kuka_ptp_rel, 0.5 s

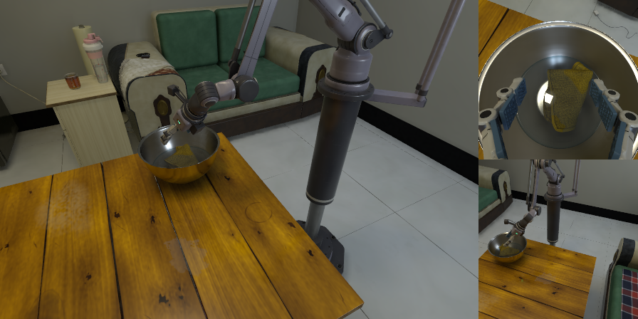R joints 45 54 159 -39 75 -107, 262 -471 778, -25 -61 -75, -92 38 -1, 83. Camera 888 -43 1227, -76 -27 -60, -33 94 -1

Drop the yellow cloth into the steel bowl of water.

PTP_REL {A1 0.08, A2 -14.39, A3 -12.56, A4 0.16, A5 0.04, A6 -0.10}
GRIP(88.0)
